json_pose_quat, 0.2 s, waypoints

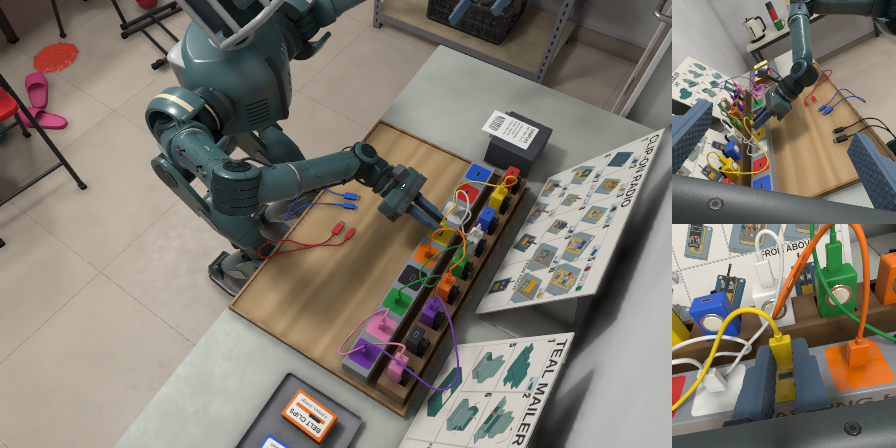R 612 -94 84, 93 -1 -37, -1 -100 1, 15. L 477 287 305, -7 -98 -19, -77 18 -61, 110. Base. Camera 774 -768 1081, -29 47 -84, 85 52 0
{"right": {"position": [0.612, -0.094, 0.084], "rotation": [0.007, 0.829, -0.002, 0.559], "gripper": 0.015}, "left": {"position": [0.477, 0.287, 0.305], "rotation": [0.297, 0.309, -0.708, 0.561], "gripper": 0.110}, "base": [0.000, 0.000, 0.000]}

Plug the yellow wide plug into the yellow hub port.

{"right": {"position": [0.613, -0.094, 0.083], "rotation": [0.006, 0.828, -0.003, 0.561], "gripper": 0.000}, "left": {"rotation": [0.298, 0.309, -0.708, 0.561]}}
